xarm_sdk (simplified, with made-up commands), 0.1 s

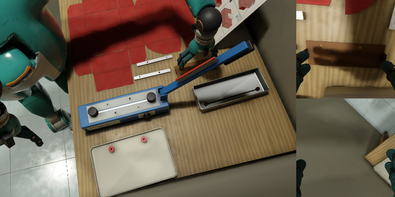R 391 -91 283, 21 -43 -88, -27 84 -48, 126, tips 0 -75 146, 12 74 147, -12 74 147. L 378 553 50, 1 0 -100, 37 93 0, 117, tips 0 68 145, 12 -67 147, -12 -66 146. Base. Camera 643 172 829, -30 17 -94, 58 81 -5
right.set_servo_cartesian([391.4, -90.9, 283.4, -151.5, 3.1, -160.3])
right.set_gripper_position(850)
right.move_thumb(0.0, -74.9, 145.6)
right.move_index(11.5, 73.6, 146.7)
right.move_middle(-11.5, 73.6, 146.7)
left.set_servo_cartesian([378.0, 553.2, 49.8, 179.8, 0.7, 158.4])
left.set_gripper_position(791)
left.move_thumb(0.0, 67.9, 145.3)
left.move_index(11.5, -66.5, 146.6)
left.move_middle(-11.5, -66.5, 146.5)
base.move(0.0, 0.0, 0.0)

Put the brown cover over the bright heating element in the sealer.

right.set_servo_cartesian([391.4, -90.9, 282.6, -151.5, 3.0, -160.3])
left.set_servo_cartesian([378.0, 553.2, 45.8, 179.7, 0.7, 158.4])
left.move_thumb(0.0, 68.1, 145.2)
left.move_index(11.5, -66.8, 146.2)
left.move_middle(-11.5, -66.8, 146.4)
base.move(-0.1, 0.0, 0.0)
